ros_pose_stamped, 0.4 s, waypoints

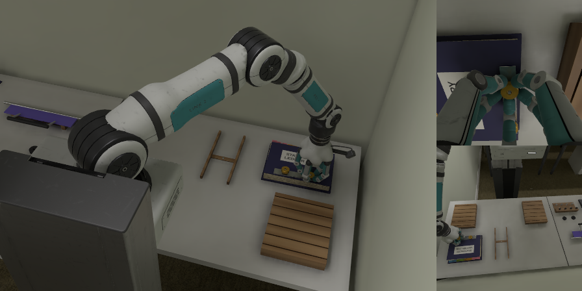R 563 -388 54, 0 0 -100, -58 82 0, 21, tips 0 -18 147, 17 -6 147, 12 15 147, -11 15 147, -18 -6 147. Base. Camera -487 -351 1135, 70 18 -69, 27 -96 2
pose: {position: {x: 0.5635, y: -0.3878, z: 0.0541}, orientation: {x: -0.302, y: 0.953, z: 0.002, w: 0.001}}
gripper: {position: 0.0214}
thumb: {thumb_x: 0.0000, thumb_y: -0.0180, thumb_z: 0.1468}
index: {index_x: 0.0173, index_y: -0.0060, index_z: 0.1466}
middle: {middle_x: 0.0115, middle_y: 0.0155, middle_z: 0.1467}
ring: {ring_x: -0.0111, ring_y: 0.0152, ring_z: 0.1466}
little: {little_x: -0.0180, little_y: -0.0057, little_z: 0.1467}
base: {forward: 0.0000, left: 0.0000, turn_left: 0.000}

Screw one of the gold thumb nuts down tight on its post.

pose: {position: {x: 0.5640, y: -0.3876, z: 0.0540}, orientation: {x: 0.084, y: 0.996, z: 0.002, w: 0.001}}
gripper: {position: 0.0058}
thumb: {thumb_x: 0.0000, thumb_y: -0.0099, thumb_z: 0.1428}
index: {index_x: 0.0061, index_y: -0.0002, index_z: 0.1407}
middle: {middle_x: 0.0035, middle_y: 0.0052, middle_z: 0.1405}
ring: {ring_x: -0.0037, ring_y: 0.0042, ring_z: 0.1409}
little: {little_x: -0.0068, little_y: -0.0025, little_z: 0.1406}
base: {forward: 0.0000, left: -0.0001, turn_left: 0.000}
